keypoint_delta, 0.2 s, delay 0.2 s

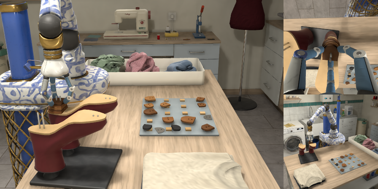R -297 417 1056, -2 100 -1, 54 1 84, 39, tips 0 -28 146, 25 14 146, -23 13 146. Base. Camera 637, -1 36 93, 100 2 0

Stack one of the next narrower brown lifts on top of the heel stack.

R500501500497500496503501504t500497500i502502500m497502500 B500500500
